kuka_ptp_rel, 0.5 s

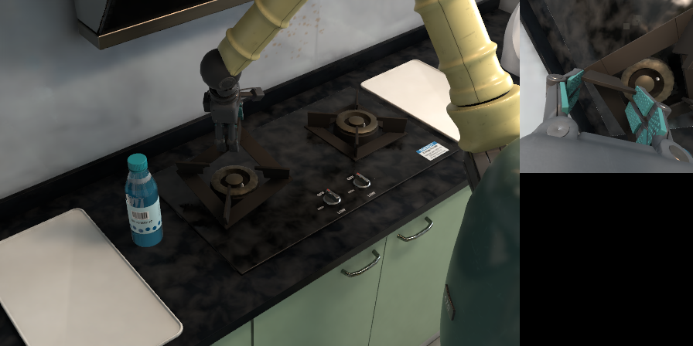R joints 158 22 -15 116 -54 -44 26, 593 -547 137, -5 -36 -93, 10 92 -37, 82. Torso joints 553. Base. Camera 530 749 1040, 0 -78 -62, -100 0 0

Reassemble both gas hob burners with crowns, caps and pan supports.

PTP_REL {A1 1.17, A2 17.52, A3 -0.28, A4 -5.18, A5 5.39, A6 -0.93, A7 -12.92}
GRIP(71.8)
SET_torso({t1 -1.8})
